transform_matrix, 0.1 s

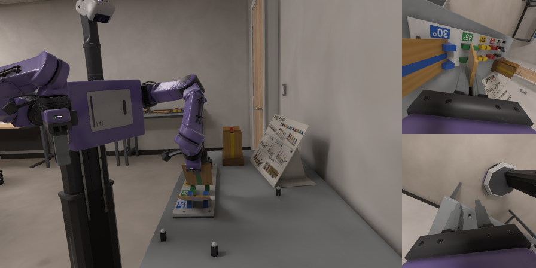R 372 -339 300, 0 0 -100, -94 33 0, 30. L 459 92 156, -36 61 -71, -36 61 71, 9. Base. Camera 1041 -674 472, -58 80 -19, 81 58 -5
right matrix: -0.331 -0.943 0.003 0.372 -0.943 0.331 0.003 -0.339 -0.004 -0.001 -1.000 0.300; gripper: 0.030
left matrix: -0.859 -0.364 -0.361 0.459 -0.512 0.608 0.606 0.092 -0.001 0.706 -0.709 0.156; gripper: 0.009
base: 0.000 0.000 0.000

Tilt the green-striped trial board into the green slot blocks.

right matrix: -0.331 -0.943 0.002 0.372 -0.943 0.331 0.004 -0.340 -0.004 -0.001 -1.000 0.300
left matrix: -0.858 -0.363 -0.362 0.459 -0.513 0.606 0.608 0.091 -0.002 0.707 -0.707 0.156; gripper: 0.000
